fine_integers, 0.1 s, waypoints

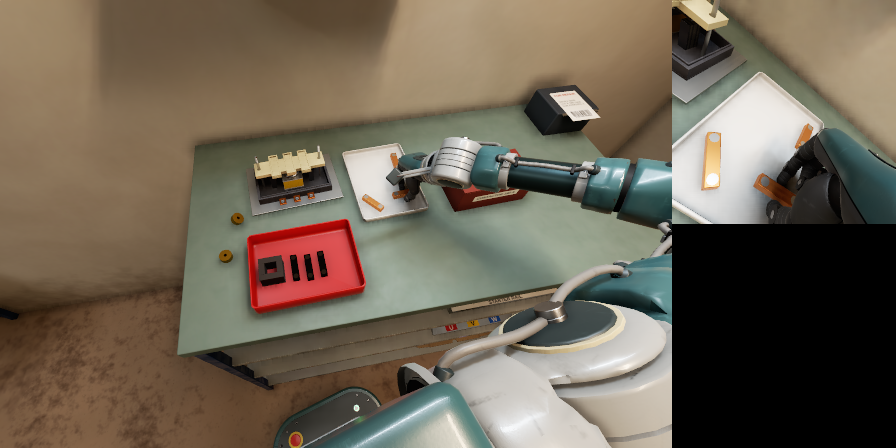R 475 -374 18, 0 1 -100, 98 -17 0, 9, tips 15 28 123, 16 61 124, 6 43 73, -10 40 65, -21 39 59. Base. Head -24 57. Camera 115 -34 605, 49 -22 -84, -41 -91 0
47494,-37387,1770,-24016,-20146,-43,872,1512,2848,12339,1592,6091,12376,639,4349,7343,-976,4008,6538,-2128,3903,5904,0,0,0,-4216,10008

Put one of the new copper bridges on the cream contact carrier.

47435,-37407,1475,-24028,-20160,-38,1311,1501,2860,12497,1543,6545,12564,667,4359,7359,-977,4009,6596,-2101,3906,5885,5,6,6,-4160,9932
